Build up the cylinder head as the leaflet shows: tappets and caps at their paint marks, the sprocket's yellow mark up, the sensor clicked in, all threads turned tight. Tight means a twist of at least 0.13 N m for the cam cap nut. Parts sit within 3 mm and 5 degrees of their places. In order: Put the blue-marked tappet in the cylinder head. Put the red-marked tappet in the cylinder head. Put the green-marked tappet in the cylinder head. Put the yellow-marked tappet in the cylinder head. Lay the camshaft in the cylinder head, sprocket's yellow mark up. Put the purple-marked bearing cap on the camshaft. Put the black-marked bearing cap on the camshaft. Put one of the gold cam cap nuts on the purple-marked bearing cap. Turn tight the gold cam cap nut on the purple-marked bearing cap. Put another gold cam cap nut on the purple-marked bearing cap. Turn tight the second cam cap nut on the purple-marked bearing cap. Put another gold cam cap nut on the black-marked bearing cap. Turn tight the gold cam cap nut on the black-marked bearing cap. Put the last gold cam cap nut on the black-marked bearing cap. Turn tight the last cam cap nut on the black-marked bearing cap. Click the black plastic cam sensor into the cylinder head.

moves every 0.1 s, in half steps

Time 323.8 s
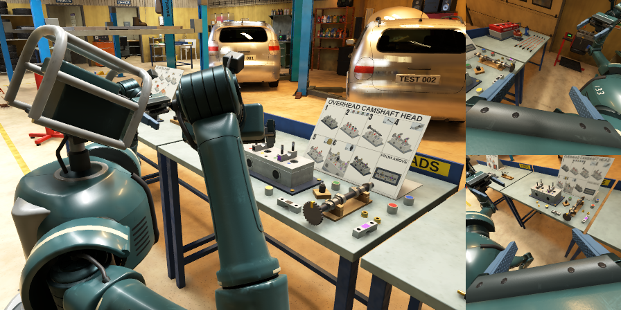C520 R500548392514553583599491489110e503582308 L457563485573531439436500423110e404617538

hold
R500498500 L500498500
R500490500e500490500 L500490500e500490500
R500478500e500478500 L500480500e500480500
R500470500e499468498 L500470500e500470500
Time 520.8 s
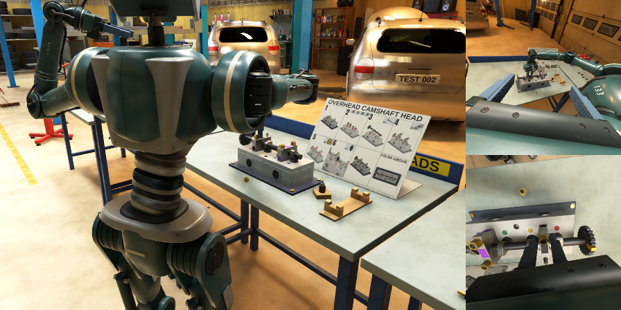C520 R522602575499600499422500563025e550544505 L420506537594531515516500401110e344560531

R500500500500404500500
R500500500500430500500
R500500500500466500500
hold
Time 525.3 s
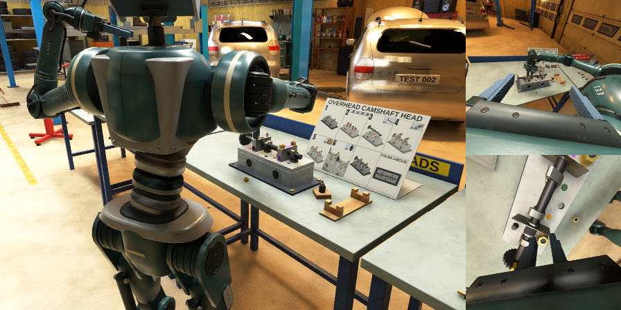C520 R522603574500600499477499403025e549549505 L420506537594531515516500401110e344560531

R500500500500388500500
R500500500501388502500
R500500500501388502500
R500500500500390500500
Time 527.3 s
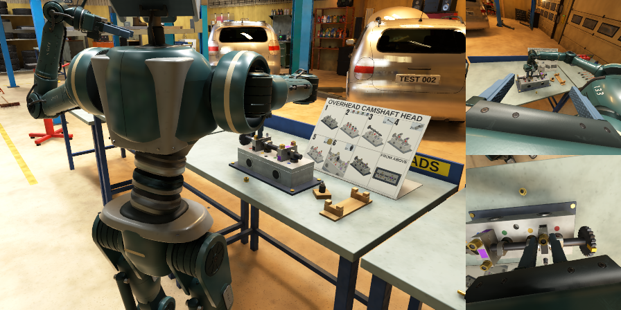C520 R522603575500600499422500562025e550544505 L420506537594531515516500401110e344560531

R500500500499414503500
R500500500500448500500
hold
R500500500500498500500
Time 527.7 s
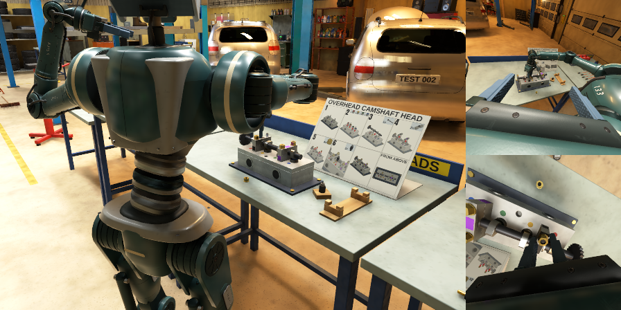C520 R522603575499600499403500526025e550543505 L420506537594531515516500401110e344560531

hold
R500500500500500500500
R500500500500500500484
hold
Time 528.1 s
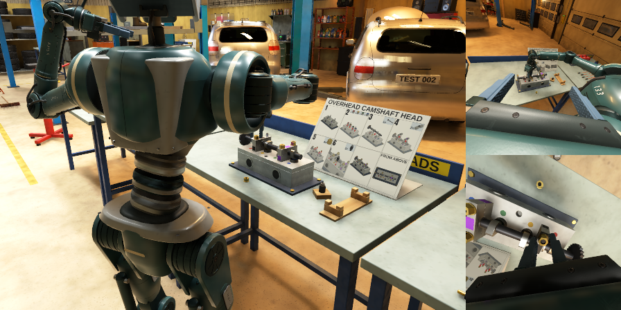C520 R522603575499600499403500526021e550543505 L420506537594531515516500401110e344560531

hold
hold
R500500500500506500500
R500500500500532500500
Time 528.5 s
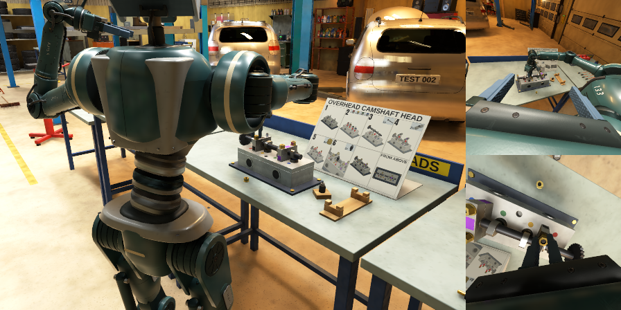C520 R522603575499600499404500528016e550543505 L420506537594531515516500401110e344560531

R500500500500564500500
R500500500499590498500
R500500500499604498500
R500500500500610500500
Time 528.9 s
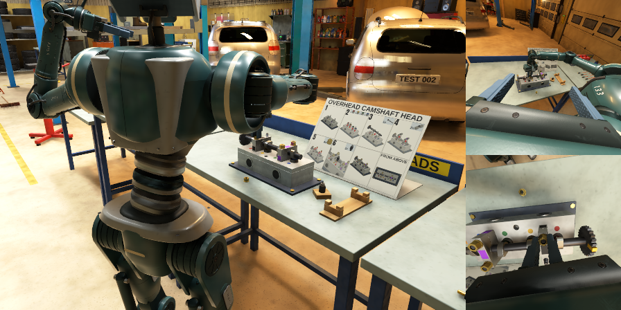C520 R522603575500600499437500578016e550544505 L420506537594531515516500401110e344560531

R500500500500612500500
R500500500499612498500
R500500500499612498500
R500500500499610498500
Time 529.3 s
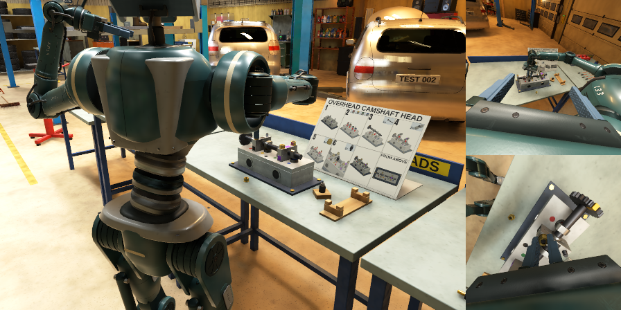C520 R522603575499600499516501599016e550544505 L420506537594531515516500401110e344560531

R500500500500612500500
R500500500500612500500e501508497
R500500500499612498500
R500498500499612498500
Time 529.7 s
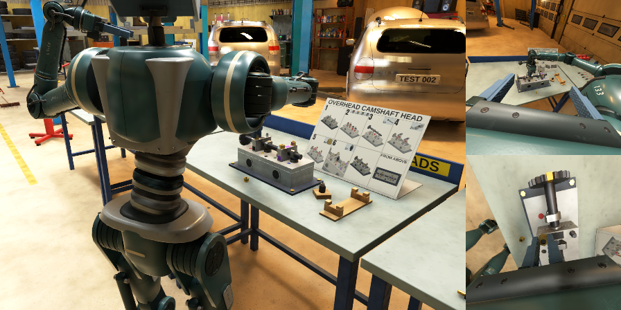C520 R522603575499600499584501555016e550546505 L420506537594531515516500401110e344560531

R499498498500612500500
R499498498500612500500
R499498498500610500500
R499498498499610498500
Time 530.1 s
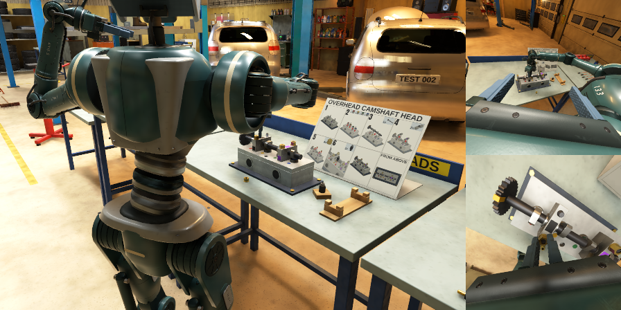C520 R522603575499600500597501475016e550547505 L420506537594531515516500401110e344560531

R499498498499612498500
R497498499500612500500e496512502
R497498499500610500500
R497498499500598500500
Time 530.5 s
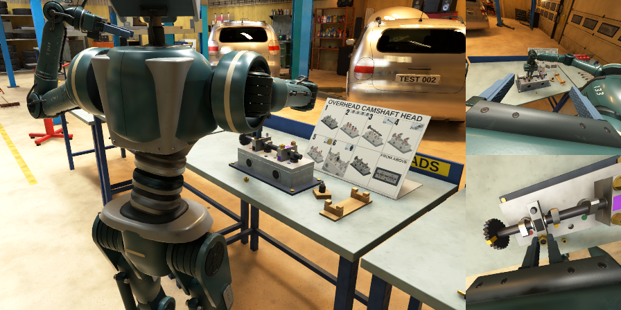C520 R522603575500600499556500417016e550549505 L420506537594531515516500401110e344560531

R497498499500584500500
R497498499500564500500
R498498501500548500500
R498498501500540500500
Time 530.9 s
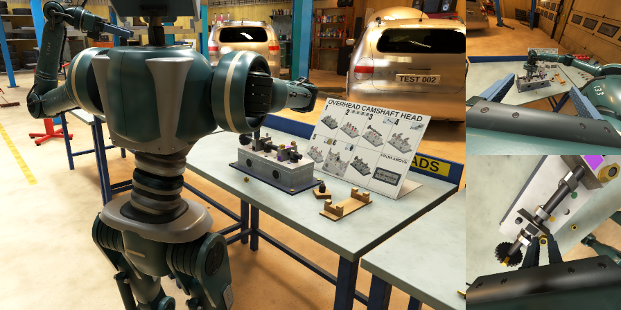C520 R522603575499600499498499400016e549549504 L420506537594531515516500401110e344560531

R498498501500540500500
R498498501500540500500
R498498501500540500500
R498498501500540500500
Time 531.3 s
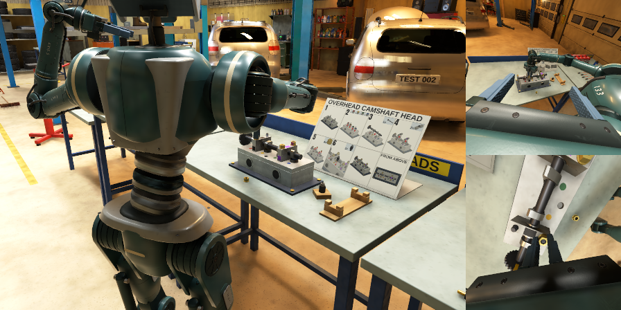C520 R522603574500600499469499405016e549550504 L420506537594531515516500401110e344560531

R500500500500496500500
hold
R502500499500490500500
hold
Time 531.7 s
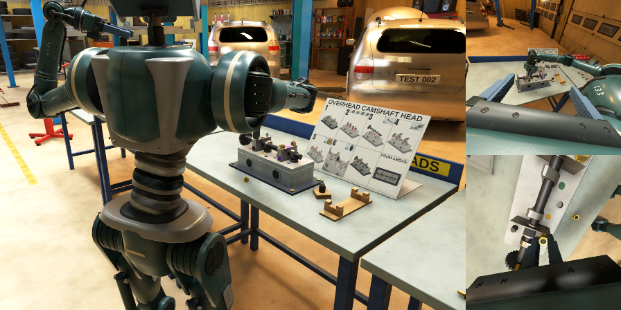C520 R522603575500600499471499404016e549550504 L420506537594531515516500401110e344560531

hold
R500500500500498500510
R500500500500498500507
hold
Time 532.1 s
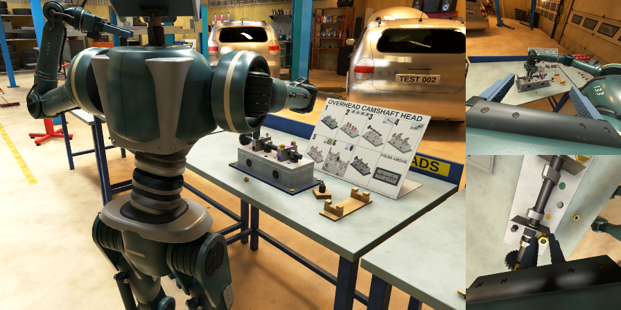C520 R522603575499600499472499404024e549550504 L420506537594531515516500401110e344560531

R500500500500500500500
R500498500500498500512
R499486498500474500500
R494472496500446500500
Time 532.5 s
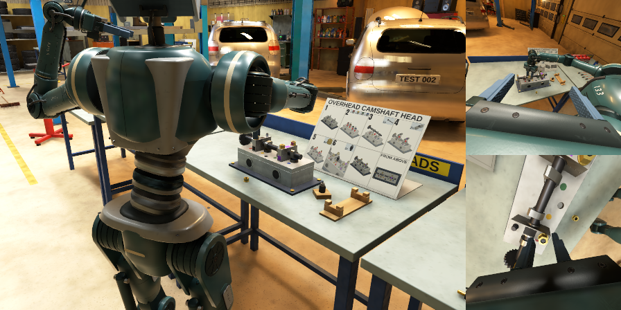C520 R522602574499600499479499402035e549549504 L420506537594531515516500401110e344560531

R470470487500430500500
R444478477500424500500
R431484463500422500500
R437486452500422500500
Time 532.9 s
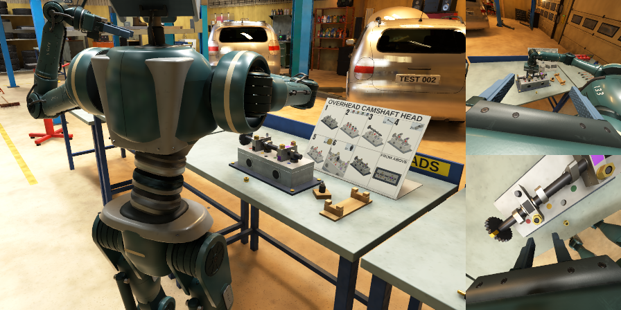C520 R512597570500600500534500406035e550547505 L420506537594531515516500401110e344560531

R467488436500422500500
R497492425498424501500
R519512426498424501500
R526538436498422501500
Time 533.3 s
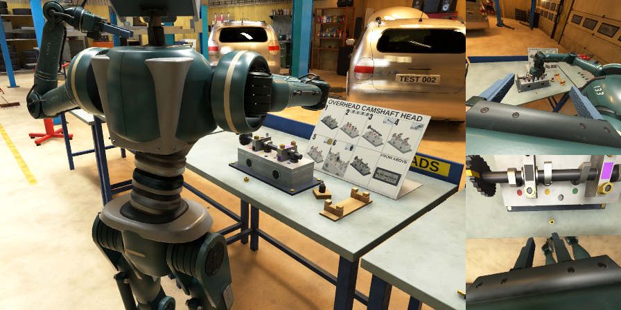C520 R509596555500600500580500440035e558547498 L420506537594531515516500401110e344560531

R522562457498422501500
R512576477500422500500
R505584491500422500500
R501582497500422500500
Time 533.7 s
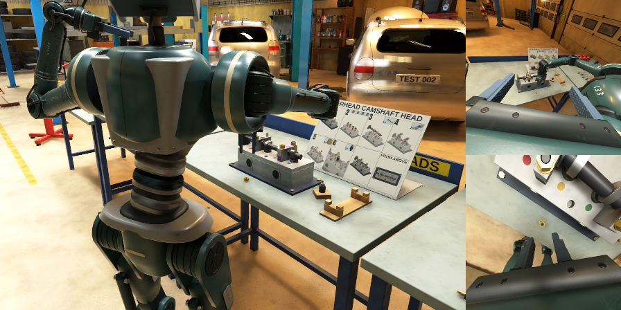C520 R512609549500600500599500488035e562553493 L420506537594531515516500401110e344560531

R500572500500430500500
R500560500500438500500
R500544500500452500500
R500528500501466502500
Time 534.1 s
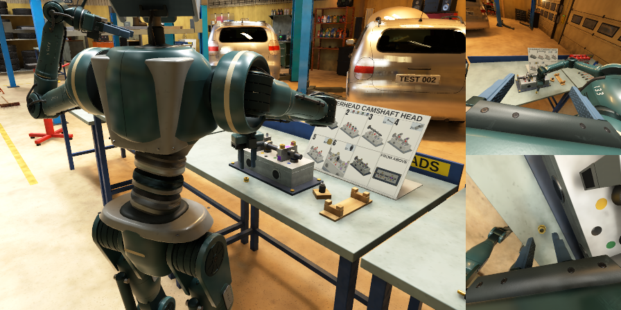C520 R512625549501600500592500540035e561558493 L420506537594531515516500401110e344560531

R500516500500482500500
hold
R500500500500500500500
R500498500
hold
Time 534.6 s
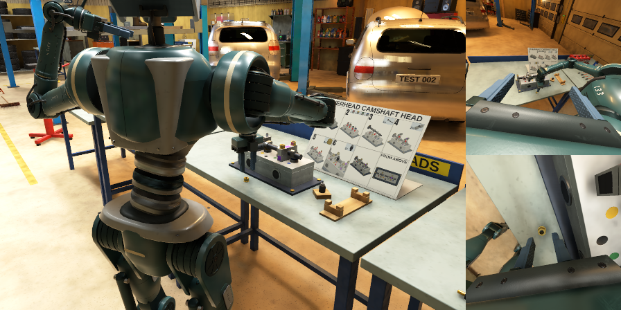C520 R512627549500600500588500547035e561559493 L420506537594531515516500401110e344560531

hold
R498514501
R496528502
R495534502500502500500
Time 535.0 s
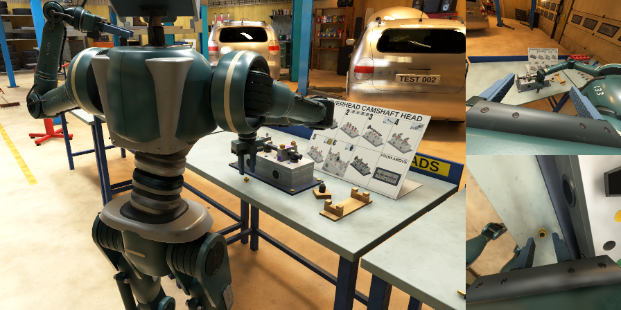C520 R512630549500600500588500547035e560560493 L420506537594531515516500401110e344560531

R495534502
R497530499
R500522500
R500512500
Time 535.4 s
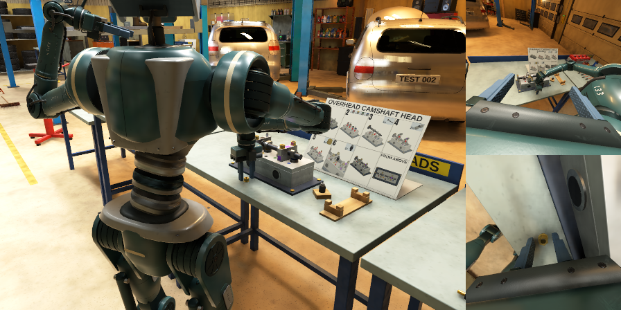C520 R511636549500600500589500546035e558563493 L420506537594531515516500401110e344560531

hold
hold
R500500500500500500472
hold
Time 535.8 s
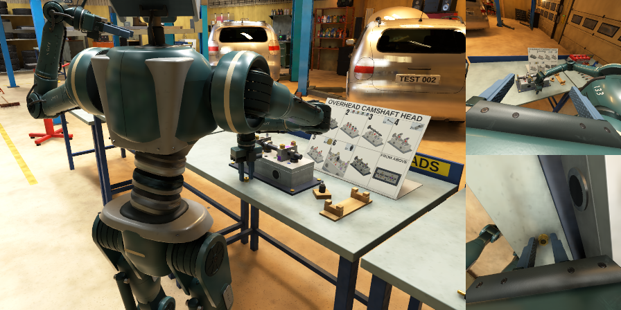C520 R511636549500600500589500546029e558563493 L420506537594531515516500401110e344560531

hold
hold
hold
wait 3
R500474500500470500500
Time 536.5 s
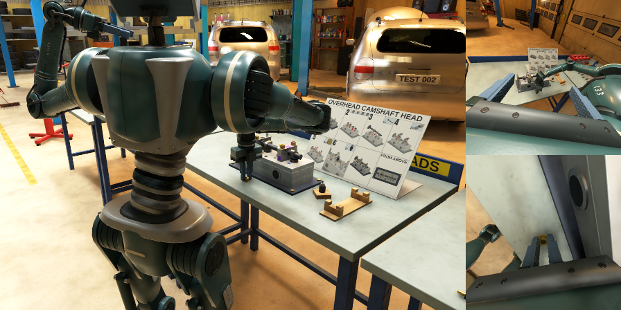C520 R511636549500600500589500546016e558563493 L420506537594531515516500401110e344560531

R503448503500442500500
R518422510500430500500
R530408517498430501500
R539404528498430501500
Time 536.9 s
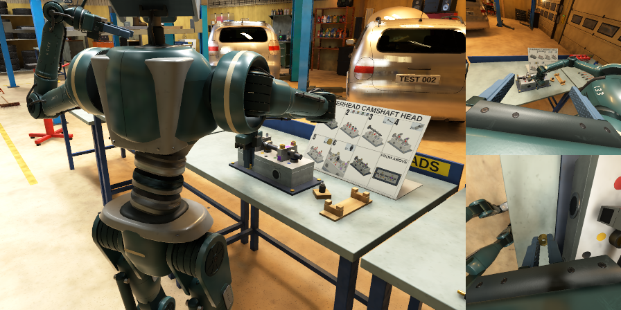C520 R514621551500600500557500582016e562554493 L420506537594531515516500401110e344560531

R543408538500430500500
R547414551500430500500
R548422562500430500500
R547434575500430500500
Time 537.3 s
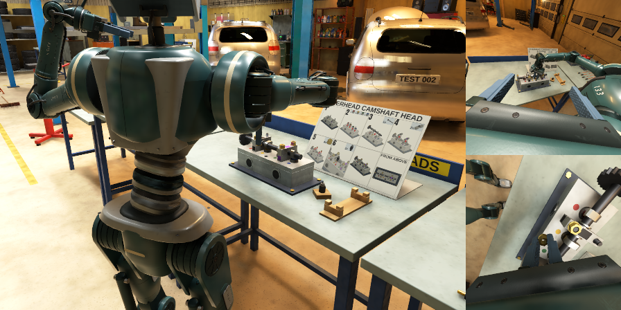C520 R524602562500600500509500600016e561543496 L420506537594531515516500401110e344560531

R543450586502430499500
R538468590502436499500
R531484585501444497500
R519504557501458497500
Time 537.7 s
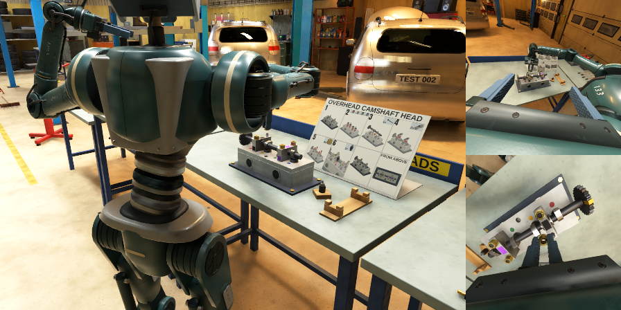C520 R532594580499600499463500593016e549538506 L420506537594531515516500401110e344560531

R509516529502470499500
R505516511502484499500
hold
R498502501
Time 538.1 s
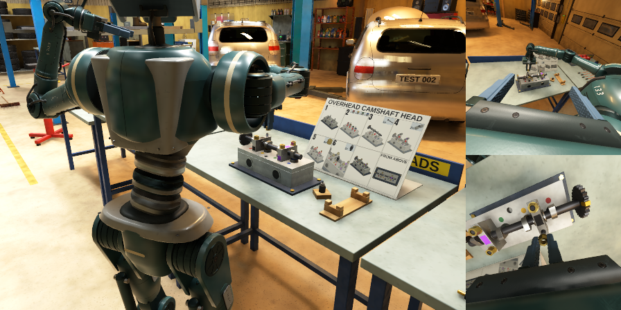C520 R534597583500600500450500587016e544539509 L420506537594531515516500401110e344560531

hold
hold
hold
R500502500
R499508498
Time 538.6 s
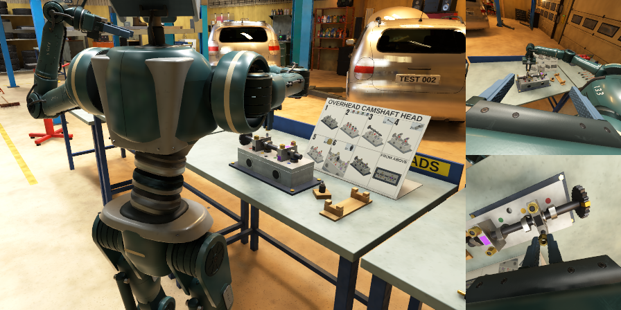C520 R533597583500600500450500587016e544539509 L420506537594531515516500401110e344560531

R497512499
R500512500
R500510500
R497510499
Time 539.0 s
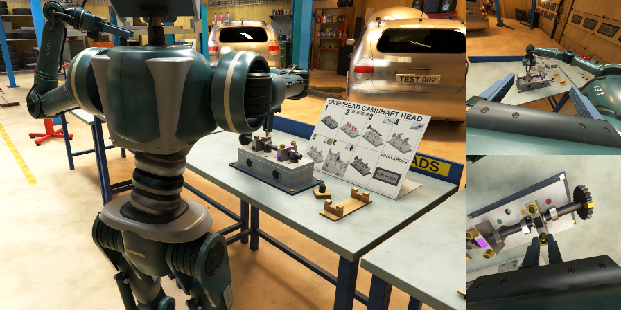C520 R533600583500600500450500587016e544541509 L420506537594531515516500401110e344560531

R497510499
R500512500
R500512500
R500512500
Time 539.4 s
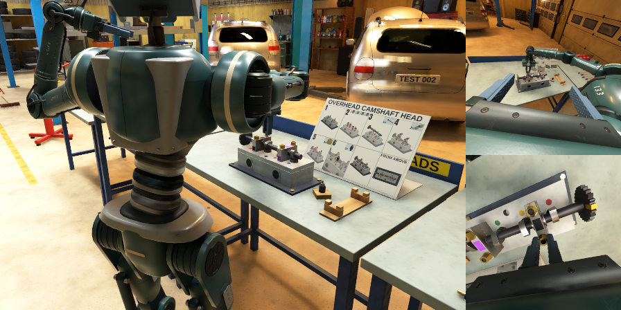C520 R533602583500600500450500587016e544542509 L420506537594531515516500401110e344560531

R500512500
R500500500
hold
hold
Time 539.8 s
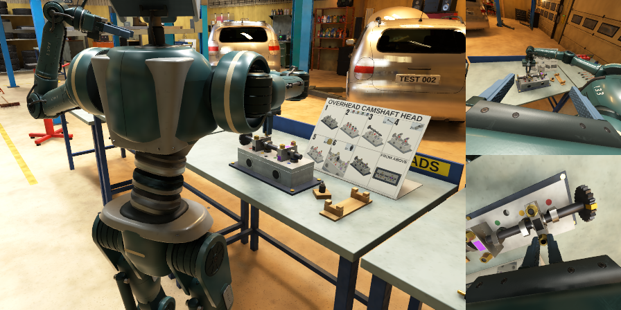C520 R533602583500600500450500587016e544542509 L420506537594531515516500401110e344560531

hold
hold
hold
R500500500498528501500
R500500500498560501500
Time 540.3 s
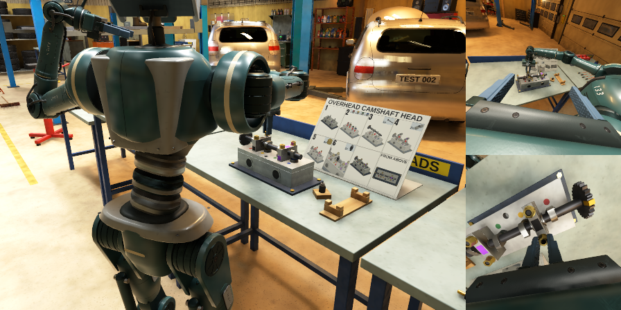C520 R533602583500600499463500593016e544542509 L420506537594531515516500401110e344560531

R500500500500586500500
R500500500500602500500
R500500500500610500500
R500500500500610500500
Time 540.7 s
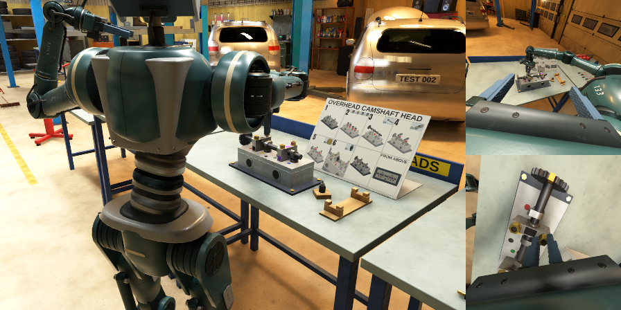C520 R533602583500600499527501596016e543542509 L420506537594531515516500401110e344560531

R500500500500610500500
R499500498500612500500
R499500498500612500500
R499500498500612500500
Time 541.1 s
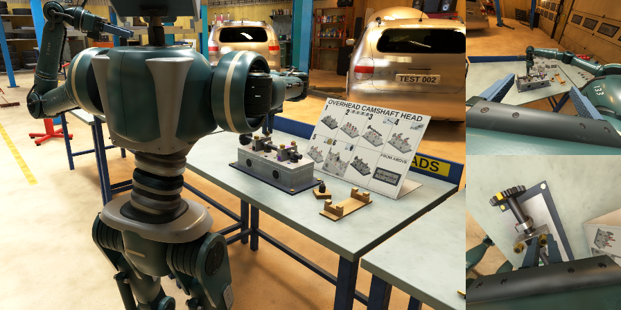C520 R533602583499600500594501535016e544542509 L420506537594531515516500401110e344560531

R499500498499612498500
R499500498499610498500
R499500498500610500500
R499500498500612500500
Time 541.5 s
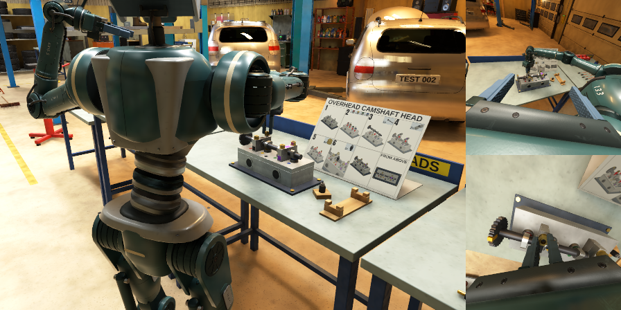C520 R533602583500600499593500464016e544542509 L420506537594531515516500401110e344560531

R499500498500612500500
R497500499500612500500
R497500499500612500500
R497500499500612500500
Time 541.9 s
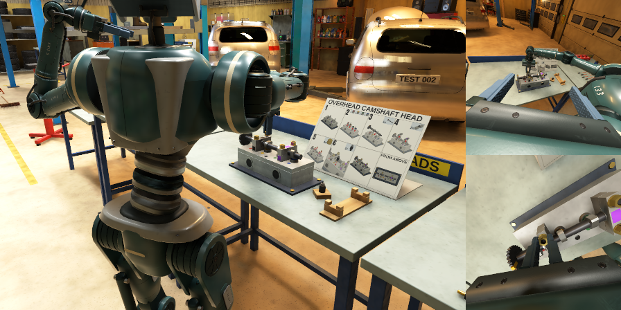C520 R533602583499600500526500403016e544543509 L420506537594531515516500401110e344560531

R497500499500612500500
R497500499500610500500
R497500499500610500500
R497500499500608500500
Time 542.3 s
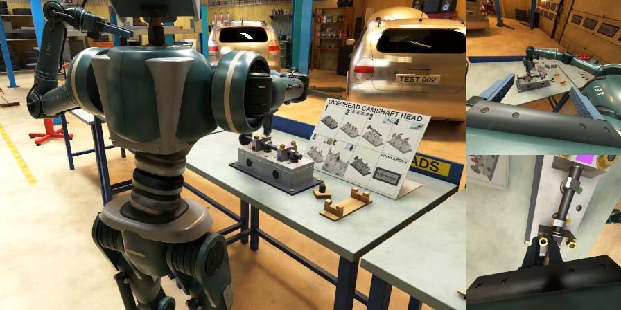C520 R533602583499600500446499416016e544543509 L420506537594531515516500401110e344560531

R498500501500594500500
R498500501500574500510
R498500501500542500509
R498500501500514500500
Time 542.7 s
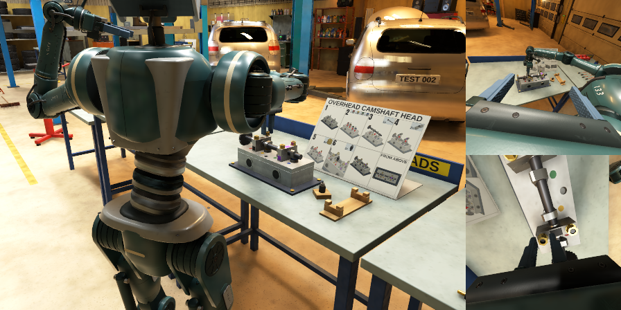C520 R533602583499600500415499447025e544543509 L420506537594531515516500401110e344560531

hold
R502500499499494498500
R502500499499464498500
R500500500500430500500
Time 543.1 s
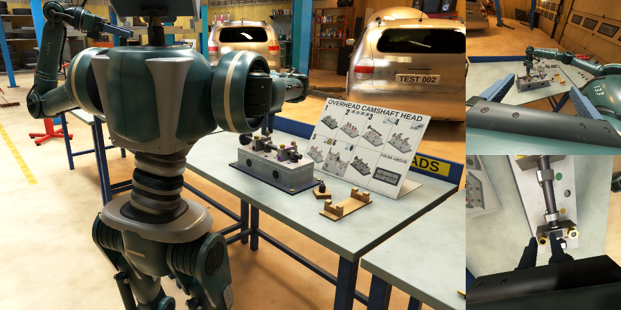C520 R533602583500600499421500439025e543543509 L420506537594531515516500401110e344560531

R500500500500406500500
R500498500500394500500
R500498500500390500500
R500500500500388500500
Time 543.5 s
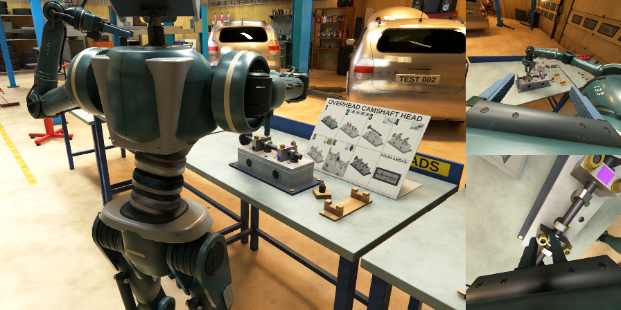C520 R533602583500600500495500400025e544543509 L420506537594531515516500401110e344560531

R500500500498388501500
R500500500498388501500
R498500501500388500500
R500500500500390500500
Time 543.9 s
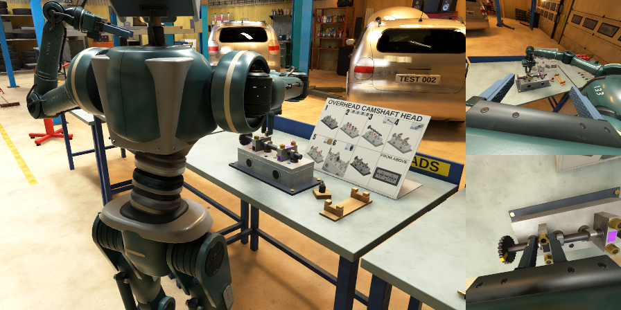C520 R533602583500600499571500429025e543542509 L420506537594531515516500401110e344560531

R502500499500388500500
R500500500500388500500
R500500500500390500500
R500500500500388500500
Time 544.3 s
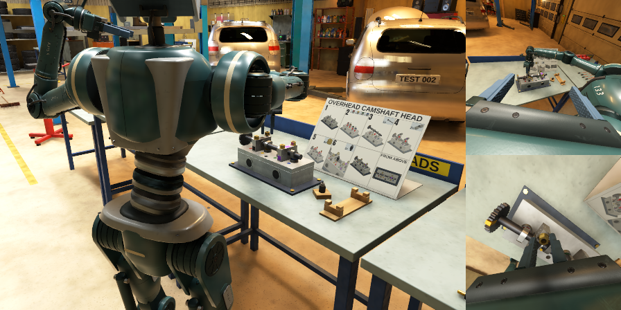C520 R533602583500600500600500505025e544542509 L420506537594531515516500401110e344560531

R500500500498388501500
R500500500498388501500
R498500501500388500500
R500500500500390500500
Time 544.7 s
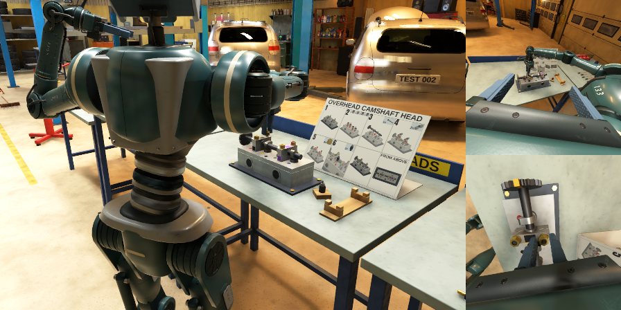C520 R533602583500600499571500570025e544542509 L420506537594531515516500401110e344560531

R502500499500390500500
R500500500498388501500
R500500500498388501500
R500500500500388500500
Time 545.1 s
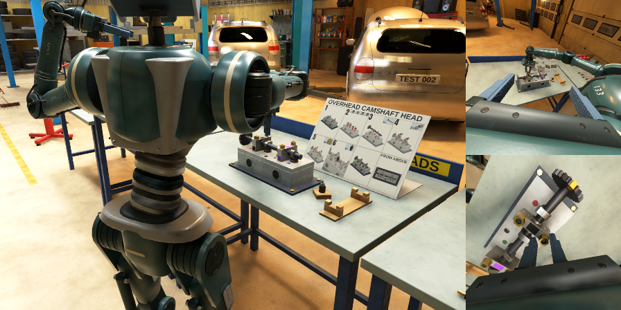C520 R533602583500600499486501599025e543542509 L420506537594531515516500401110e344560531

R502500499500388500500
R500500500500390500500
R498500501500398500500
R500498500500414500500
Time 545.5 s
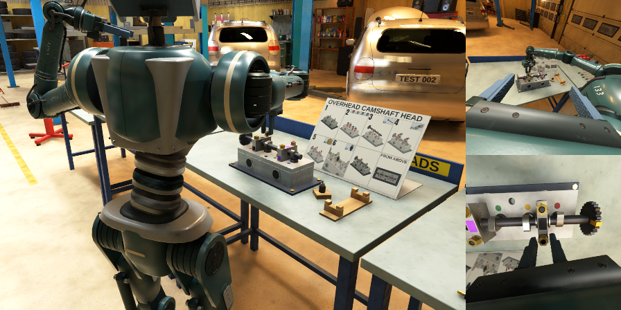C520 R533602583500600500420500560025e544541509 L420506537594531515516500401110e344560531

R500498500498448501500
R500500500
R500500500500498500500
hold
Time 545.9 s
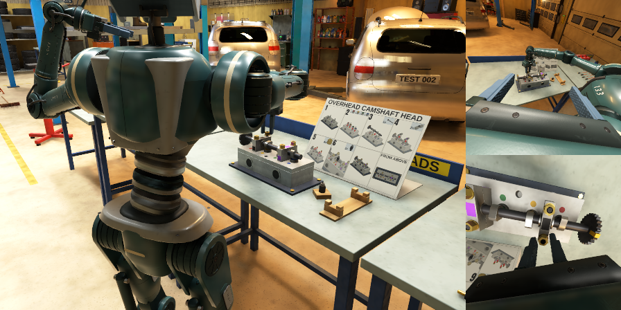C520 R533602583500600499412500547025e544541509 L420506537594531515516500401110e344560531

R500500500
R500500500500500500484
hold
R500500500
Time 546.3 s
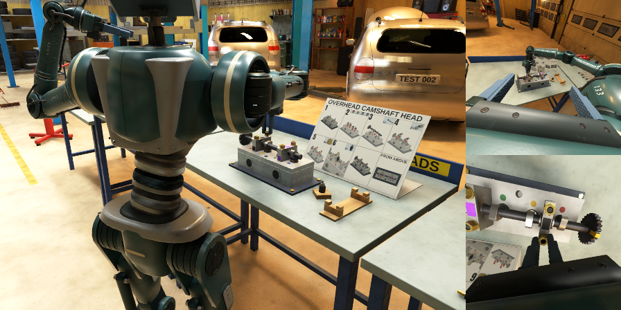C520 R533602583500600499412500547016e544541509 L420506537594531515516500401110e344560531

hold
R500500500500506500500
R500500500500538500500
R500500500500572500500
